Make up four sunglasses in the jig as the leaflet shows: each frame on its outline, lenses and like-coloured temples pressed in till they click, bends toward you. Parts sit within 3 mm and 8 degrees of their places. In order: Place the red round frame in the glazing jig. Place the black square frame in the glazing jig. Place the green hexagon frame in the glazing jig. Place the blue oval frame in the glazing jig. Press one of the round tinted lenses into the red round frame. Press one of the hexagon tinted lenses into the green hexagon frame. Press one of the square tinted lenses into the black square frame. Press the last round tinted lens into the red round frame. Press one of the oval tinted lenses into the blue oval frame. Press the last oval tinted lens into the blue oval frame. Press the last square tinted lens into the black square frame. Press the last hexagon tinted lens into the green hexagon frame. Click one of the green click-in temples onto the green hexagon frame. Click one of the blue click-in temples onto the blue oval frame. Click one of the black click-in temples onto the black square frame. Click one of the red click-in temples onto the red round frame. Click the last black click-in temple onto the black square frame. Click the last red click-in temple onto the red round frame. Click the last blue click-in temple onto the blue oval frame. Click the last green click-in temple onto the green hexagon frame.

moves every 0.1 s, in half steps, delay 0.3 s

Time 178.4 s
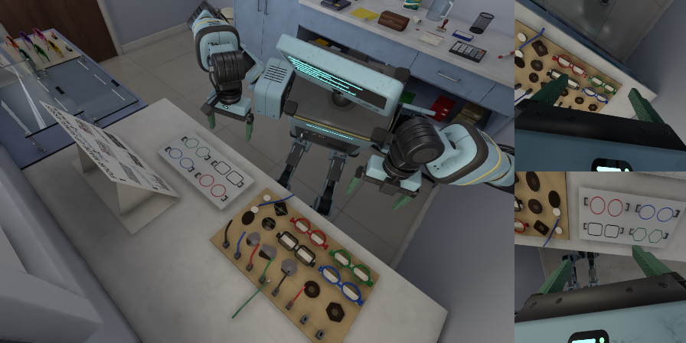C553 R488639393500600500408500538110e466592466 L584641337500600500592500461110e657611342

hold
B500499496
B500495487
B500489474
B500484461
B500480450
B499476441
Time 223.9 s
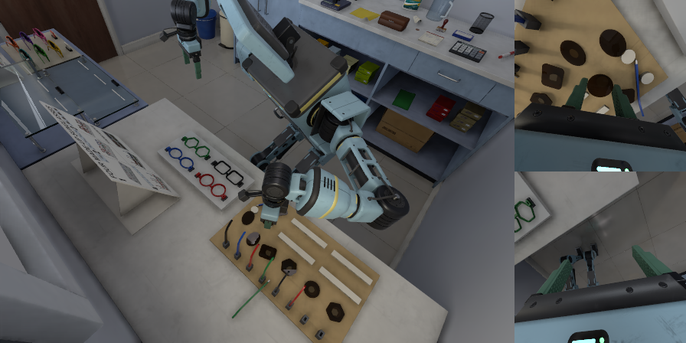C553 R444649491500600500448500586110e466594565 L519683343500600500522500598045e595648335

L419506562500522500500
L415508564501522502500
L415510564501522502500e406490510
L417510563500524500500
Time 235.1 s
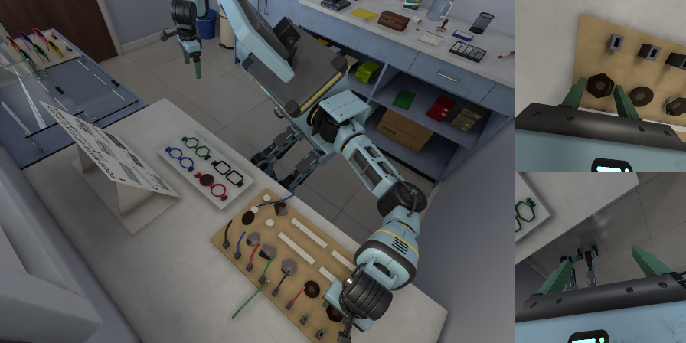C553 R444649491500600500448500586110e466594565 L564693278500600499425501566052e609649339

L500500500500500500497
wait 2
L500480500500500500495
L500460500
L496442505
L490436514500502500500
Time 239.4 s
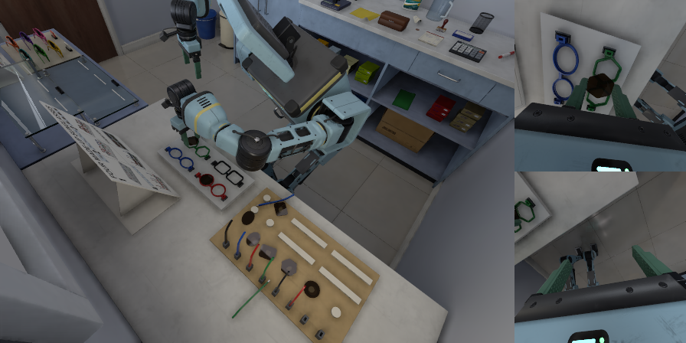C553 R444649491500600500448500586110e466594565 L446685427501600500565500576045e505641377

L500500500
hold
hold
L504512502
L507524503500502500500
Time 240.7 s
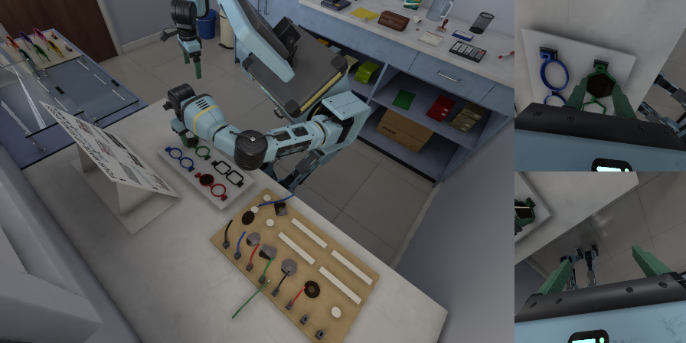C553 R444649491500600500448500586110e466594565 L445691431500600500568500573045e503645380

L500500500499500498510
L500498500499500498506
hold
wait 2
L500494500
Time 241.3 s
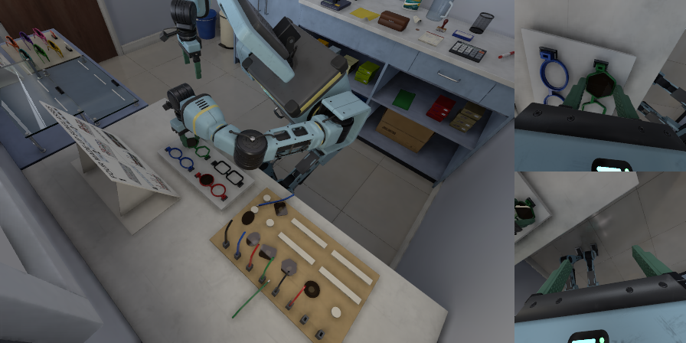C553 R444649491500600500448500586110e466594565 L445691431501600500568500574051e503645381

L500490500500500500495
hold
L500498500500500500495
hold
L500500500501500502495
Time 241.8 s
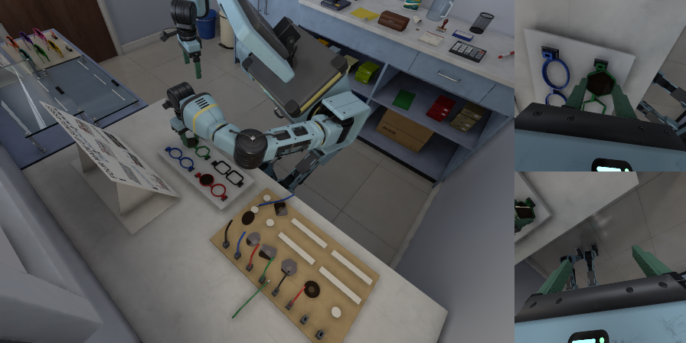C553 R444649491500600500448500586110e466594565 L445690431501600500568500574046e503644381

hold
L500500500500500500495
hold
L500500500500500500495
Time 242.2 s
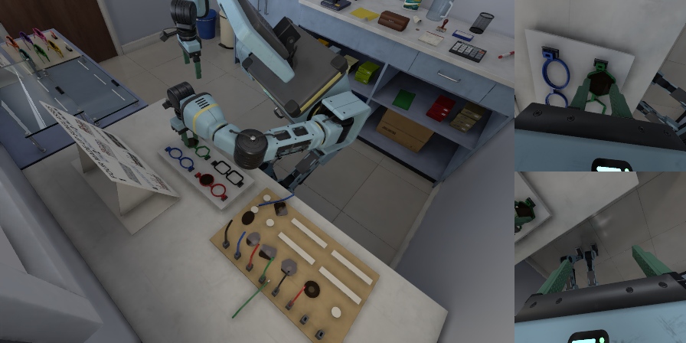C553 R444649491500600500448500586110e466594565 L445690431500600500568500574036e503644381

hold
L500500500500500500495
hold
L500500500500500500495
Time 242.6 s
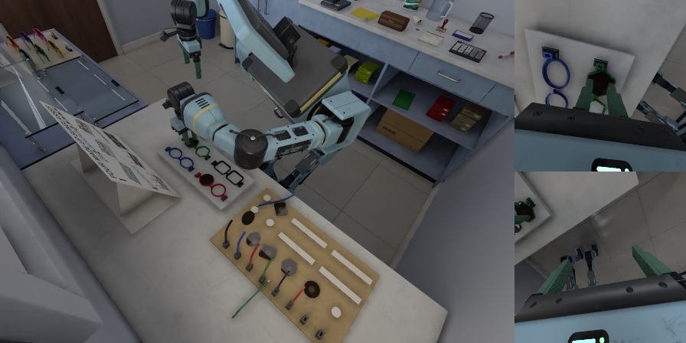C553 R444649491500600500448500586110e466594565 L445690431500600500568500573026e503644381

hold
L500502500
L500508500
L502512499
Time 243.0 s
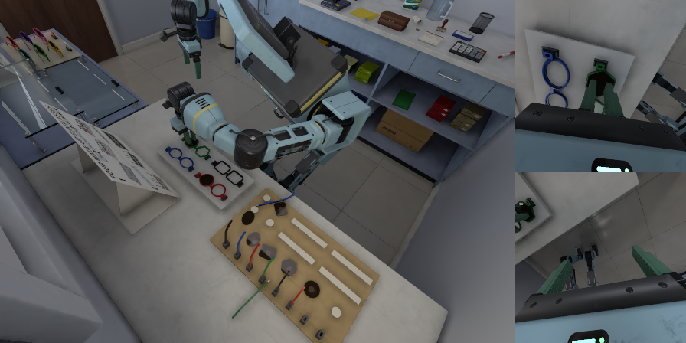C553 R444649491500600500448500586110e466594565 L445690431500600500568500573016e503644381

hold
hold
hold
L500510500
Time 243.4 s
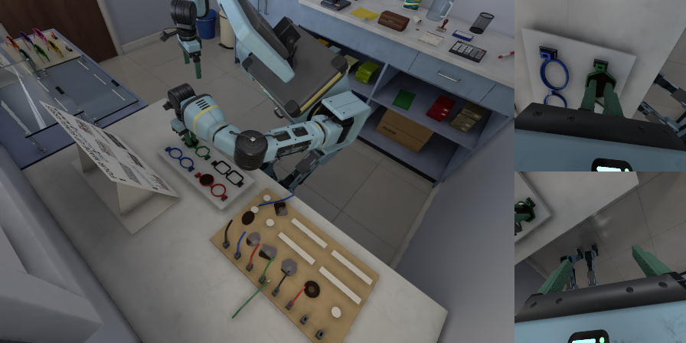C553 R444649491500600500448500586110e466594565 L445691431500600500568500573016e503645380

L500518500
L500524500
L500530500499500498500
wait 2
L500512500
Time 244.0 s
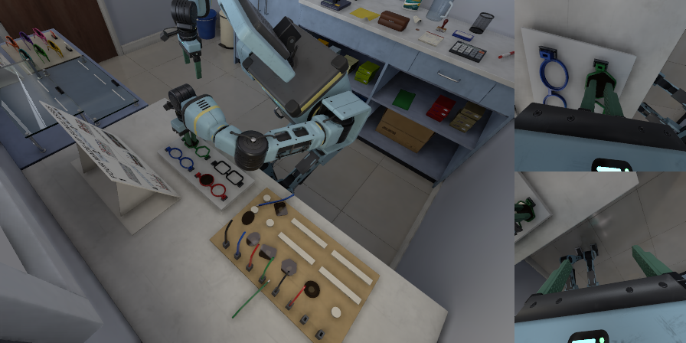C553 R444649491500600500448500586110e466594565 L445692431499600500568500574016e503645380

L500490500
L503456498
L509426492500502500531
L529438476500506500500
L550464457500512500500e536476442
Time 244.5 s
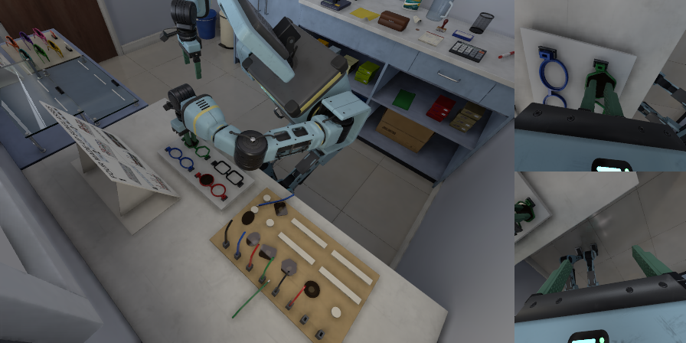C553 R444649491500600500448500586110e466594565 L445691430500600500568500574016e503645380

L566486441500516500500e553470424
L576498434500518500500e564480416
L581502431502518499500e570498417
L581504431501518497500
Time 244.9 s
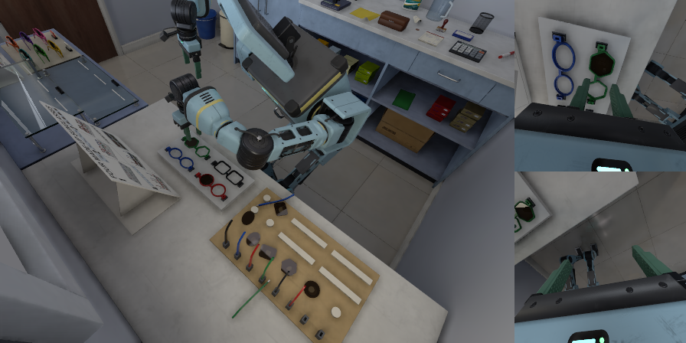C553 R444649491500600500448500586110e466594565 L450680427500600500570500571037e507638374

L580504432501518497500
L580504432499520498500
L579502431499520498500
L581504431501518497500
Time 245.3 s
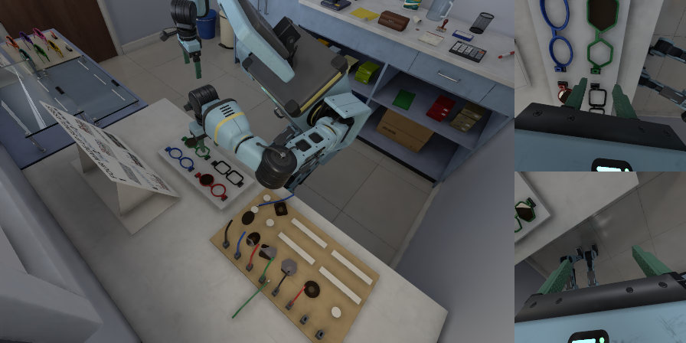C553 R444649491500600500448500586110e466594565 L468679410499600500580501560047e522636356

L581504431502518499500
L580504432500518500500e602506458
L580502432499518498500
L580502432499518498500
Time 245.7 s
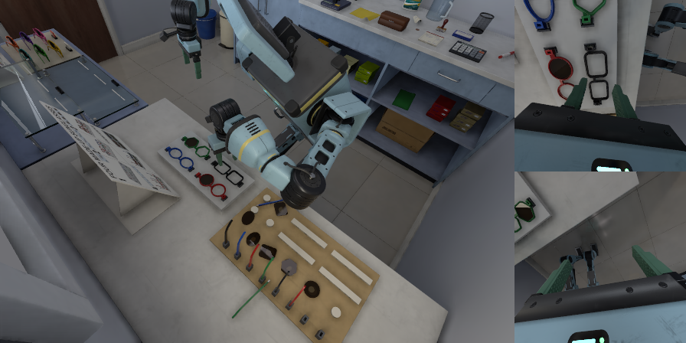C553 R444649491500600500448500586110e466594565 L486679395500600500588500548047e541640343

L580504432501518497500
L580504432502518499500
L580502432500518500500
L578502433499518498500
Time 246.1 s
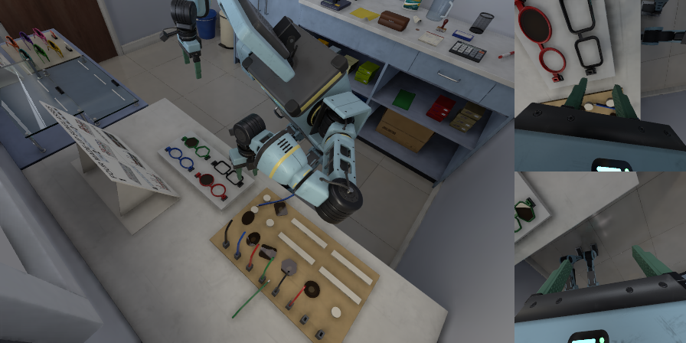C553 R444649491500600500448500586110e466593565 L501680382500600499593501537047e564642335

L570502439499516498500
L563502446500514500500
L547502462500510500500
L528502477499506498500
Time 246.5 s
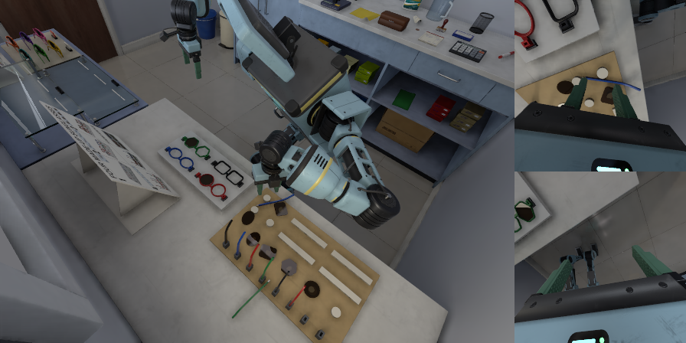C553 R444649491500600500448500586110e466593565 L521680365500600500598500522047e590645334

L511500488499504498500
hold
hold
hold
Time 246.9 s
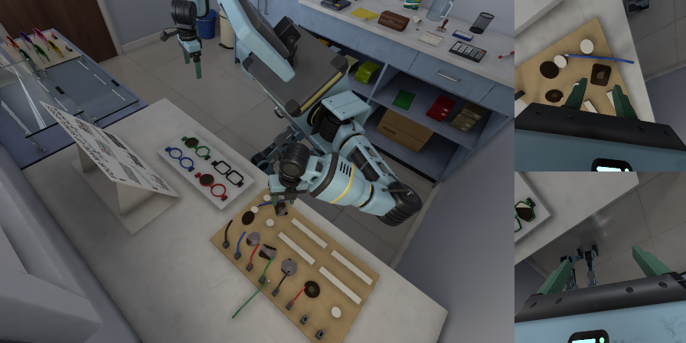C553 R444649491500600500448500586110e466593565 L531681356499600500599501514047e604646338

hold
L498518504502496499500
L497536507502494499500
L497542507500494500500
L496540505
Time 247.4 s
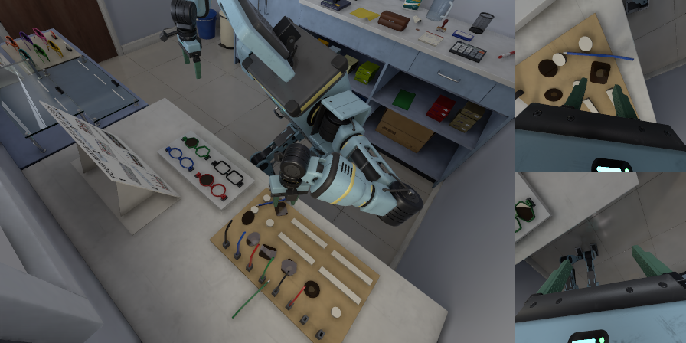C553 R444649491500600500448500586110e466593565 L532681355500600499599500513047e604646338

L497534502500498500500
L500526500
hold
hold
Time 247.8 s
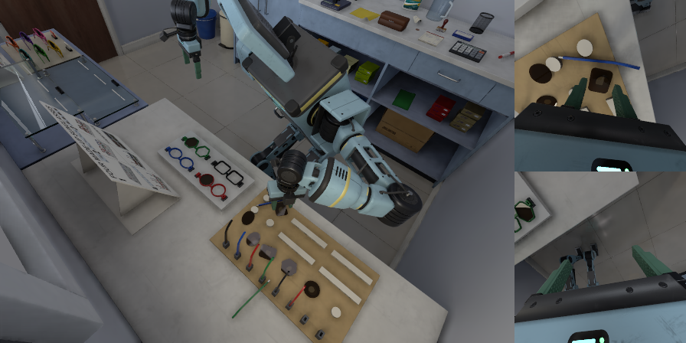C553 R444649491500600500448500586110e466593565 L531689357500600500599500517047e605648338

L498500501
L500500500501500502490
L500500500
L500500500500500500500
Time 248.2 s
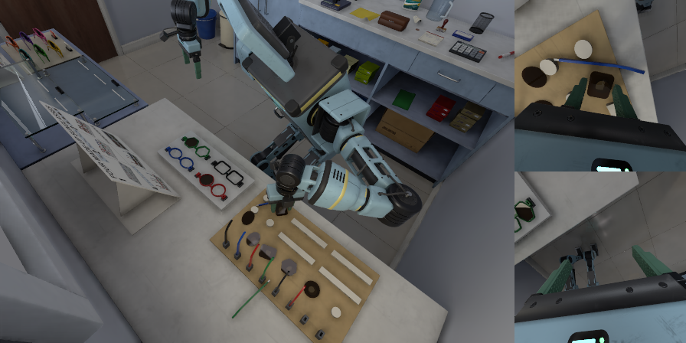C553 R444649491500600500448500586110e466593565 L531693357500600500599500517047e605649338

hold
hold
hold
L500482500500500500505
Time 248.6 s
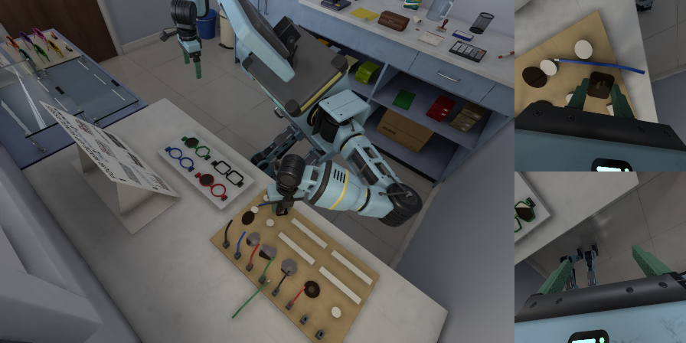C553 R444649491500600500448500586110e466593565 L531693357500600500599500517040e605649338

L500462500
L497444502
L491438508500498500500
L471456524500490500500e452482486
L448480542500480500500e426482482
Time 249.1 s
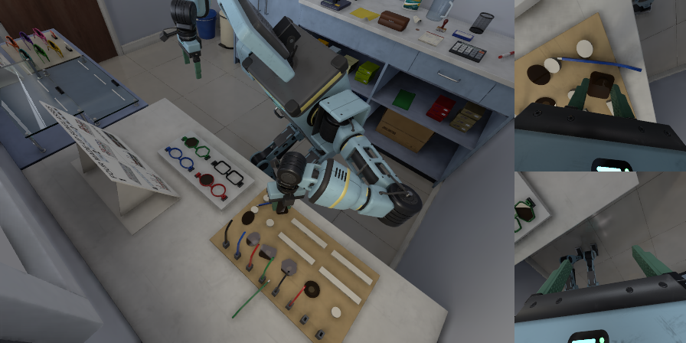C553 R444649491500600500448500586110e466593565 L531690357500600500599500517040e605648338

L430498554499474498500e404488482
L423508561500472500500e396492488
L418510564500472500500
L419508566500472500500
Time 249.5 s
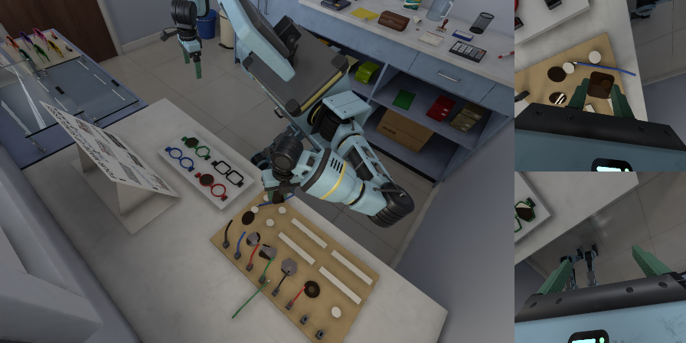C553 R444649491500600500448500586110e466593565 L525679362500600500597500525040e594645335

L419508566501472502500
L418510564501470502500
L418510564500470500500e396488528
L421510565498472501500
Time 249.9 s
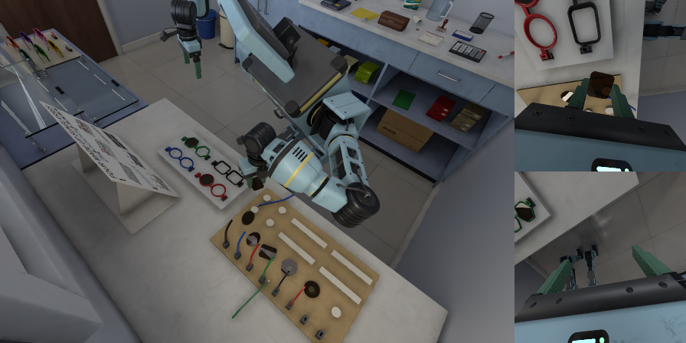C553 R444649491500600500448500586110e466594565 L507681376501600500589499545040e569643334

L427508561499474503500
L435506553501476502500
L452504537501482502500
L471504522498490501500
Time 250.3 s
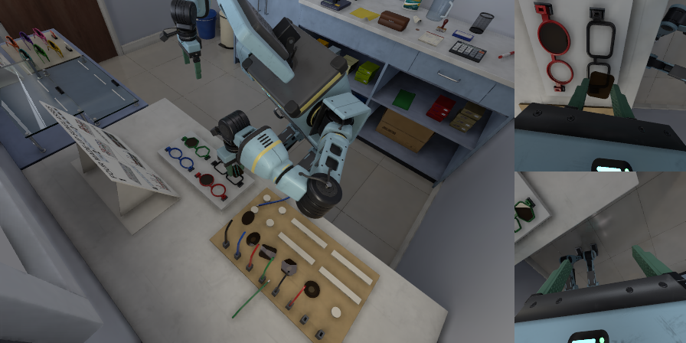C553 R444649491500600500448500586110e466594565 L489683391501600500577499564040e546641340

L487502509
L497500502
hold
hold
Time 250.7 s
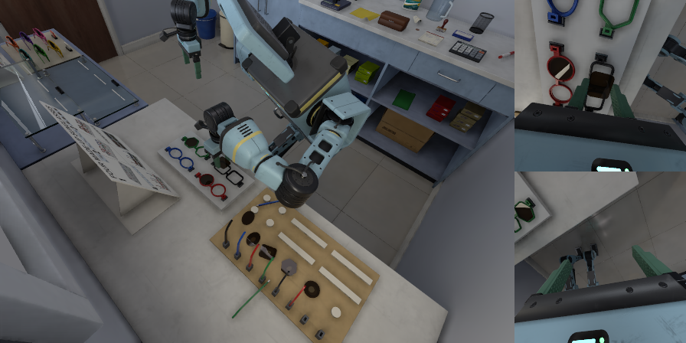C553 R444649491500600500448500586110e466594565 L479684399501600500567500574040e534641347

hold
L500514500
L502528499
L502528499501500502500
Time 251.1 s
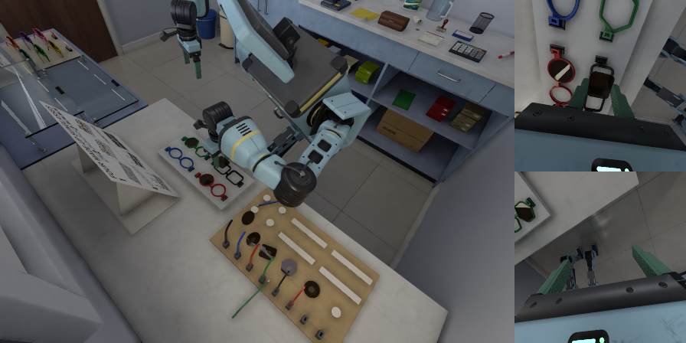C553 R444649491500600500448500586110e466594565 L478684400500600500567500574040e533641347

L500522500
L500518500
L501516502
L500510500
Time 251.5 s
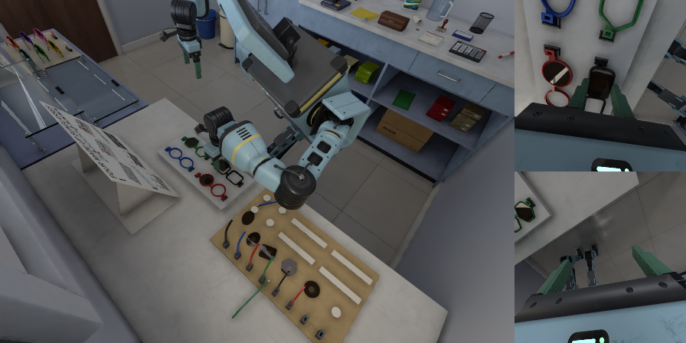C553 R444649491500600500448500586110e466594565 L478689400500600500567500574040e534643346

L500504500
hold
hold
L500502500
L500498500500500500510
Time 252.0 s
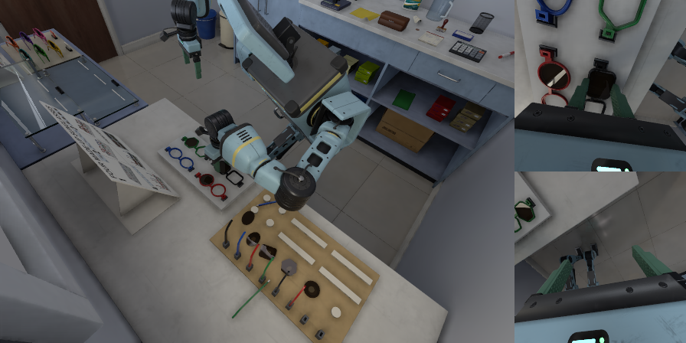C553 R444649491500600500448500586110e466594565 L478691400499600500567500574040e534645346

L500498500500500500506
hold
hold
hold
L500494500
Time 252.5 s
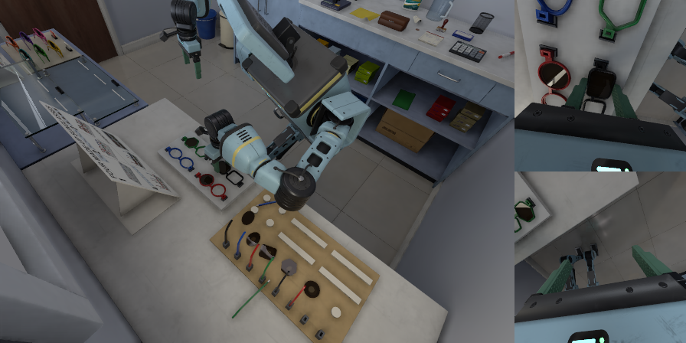C553 R444649491500600500448500586110e466594565 L478691400500600500567500574046e534645346

L500490500500500500495
hold
L500498500500500500495
hold
L500500500500500500495
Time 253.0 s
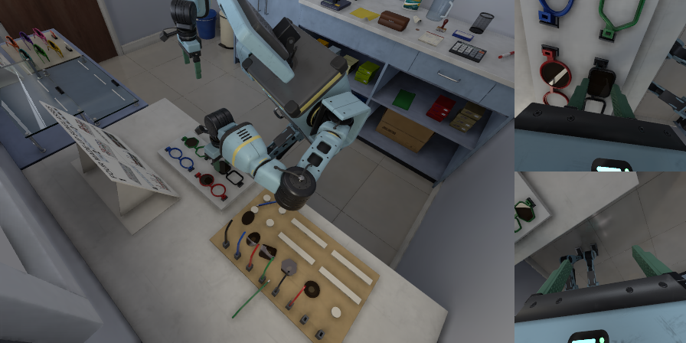C553 R444649491500600500448500586110e466594565 L478690400499600500567500574041e534644346

hold
L500500500499500498495
hold
L500500500500500500495
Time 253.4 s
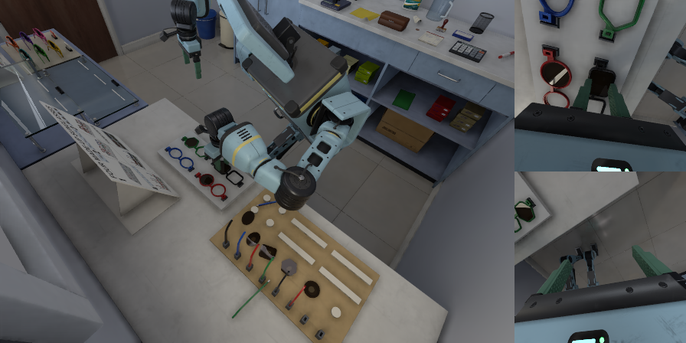C553 R444649491500600500448500586110e466594565 L478690400499600500567500574031e534644346

hold
L500500500500500500495
hold
L500502500
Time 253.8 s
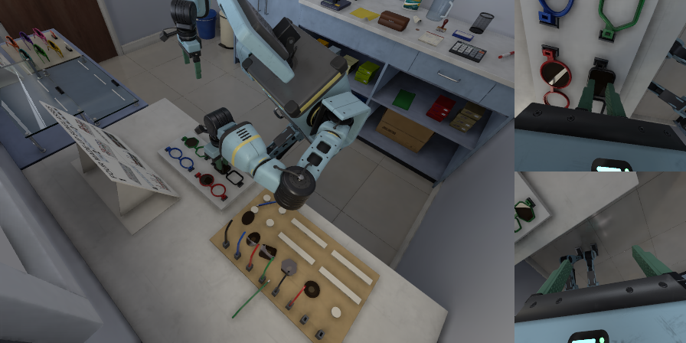C553 R444649491500600500448500586110e466594565 L478690400500600500567500574021e534644346

L500508500
L500512500
L500508500
L500502500500500500497
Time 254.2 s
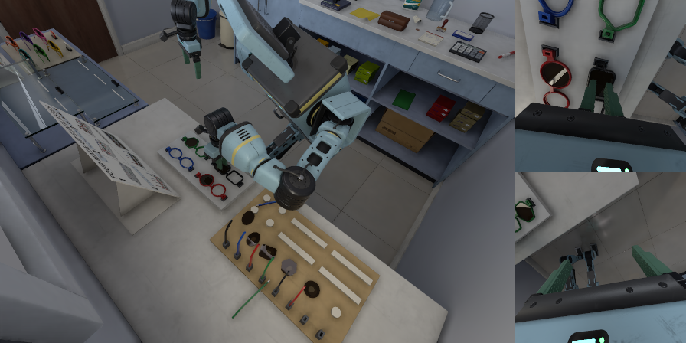C553 R444649491500600500448500586110e466594565 L478690400500600500567500574016e534644346

hold
hold
hold
hold
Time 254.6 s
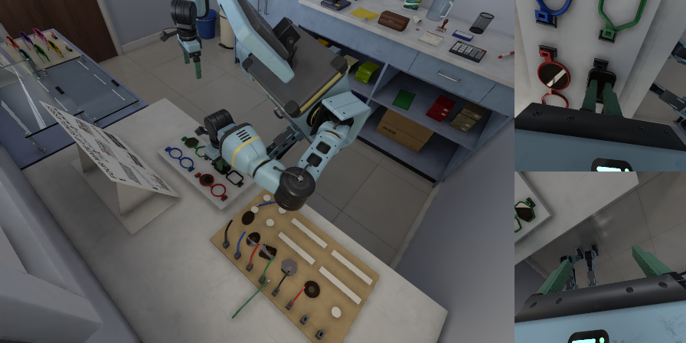C553 R444649491500600500448500586110e466594565 L478691400500600500567500574013e534645346

L500510500e503498498
L500518500
L500524500
L502530499
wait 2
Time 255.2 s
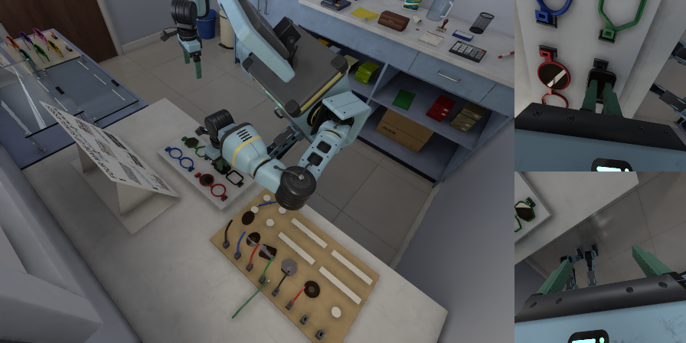C553 R444649491500600500448500586110e466594565 L478692400499600500567501574013e534644346

L500510500
L502490499
L502454496
L508426490501498502539
L524438467501486502500
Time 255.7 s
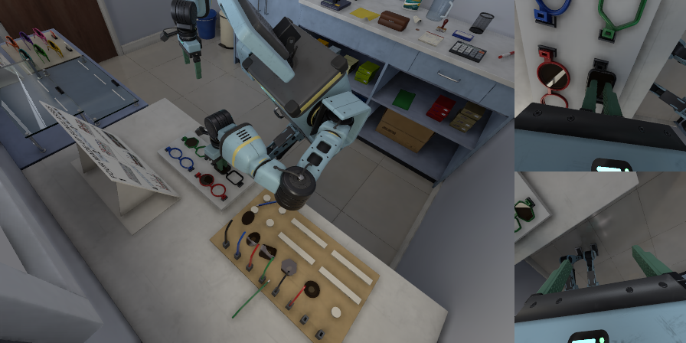C553 R444649491500600500448500586110e466594565 L478692400500600500567500574013e534645346

L539466443500474500500
L550488423500468500500e581492463
Re500500500 L557498416500464500500
L560502414500462500500
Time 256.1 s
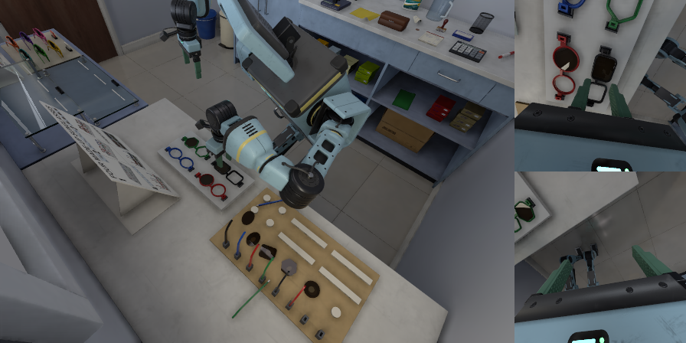C553 R444649491500600500448500586110e466594565 L482679395499600500562500579041e537639345

L562504413500462500500e596508474
L559502412498462501500
L559504412498464501500
L559504412500464500500
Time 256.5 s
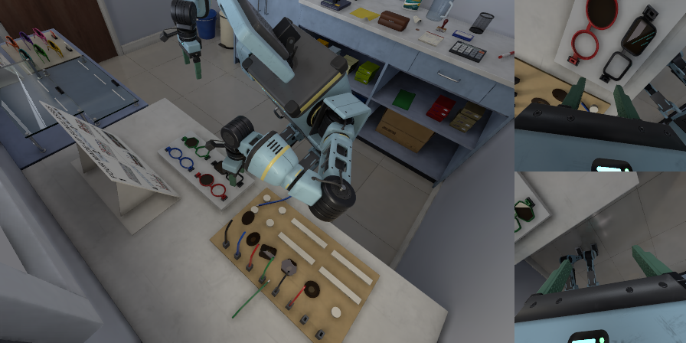C553 R444649491500600500448500586110e466594565 L493679378499600500541500591052e557641337

L559504412500462500500
L559504412498462501500
L560502414498464501500
L560502414500464500500
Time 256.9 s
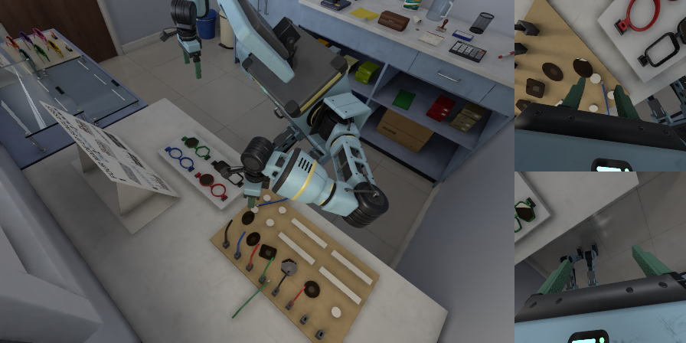C553 R444649491500600500448500586110e466594565 L508679356498600500510500599052e578643334

L559504412500462500500
L559504412498462501500
L559504412498464501500
L559504412498464501500
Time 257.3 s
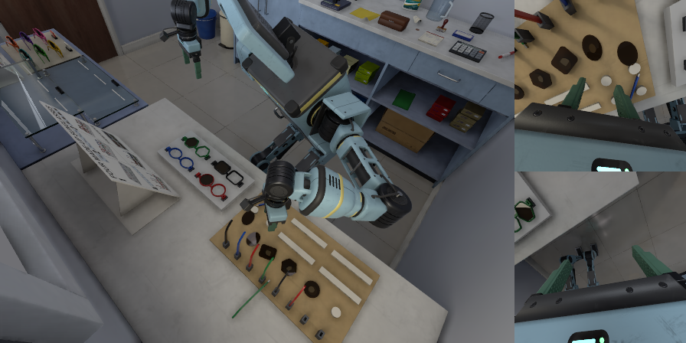C553 R444649491500600500448500586110e466594565 L521680337498600499481501598052e595645335

L560504414500462500500
L560502414501462502500
L558502413499464503500
L554504418498466501500
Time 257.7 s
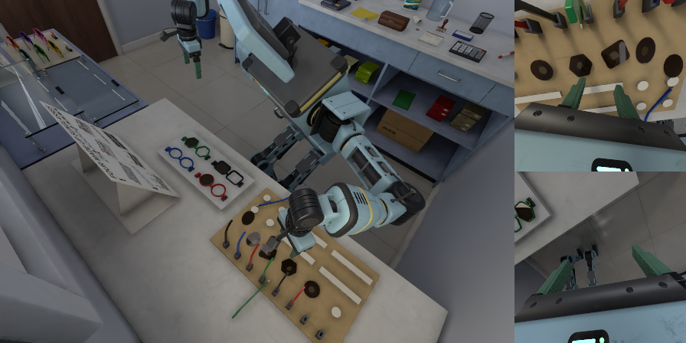C553 R444649491500600500448500586110e466594565 L534681317497600498454501589052e607647338

L547504430498470501500
L533502449498478501500
L520500469500486500500
L508500487
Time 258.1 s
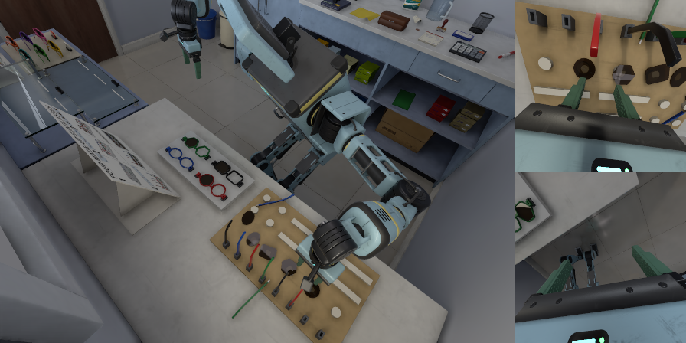C553 R444649491500600500448500586110e466594565 L547682299496600498432499573052e611647340

hold
L500500500
hold
hold
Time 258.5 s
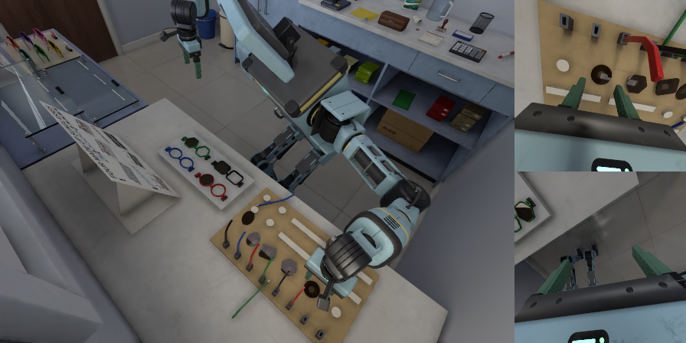C553 R444649491500600500448500586110e466594565 L551682293496600497426499567052e612648340

L496516498501500497500
L493534497502500496500
L492540496504500495500
L495536496502500496500
L497530499501500497500
L498524501
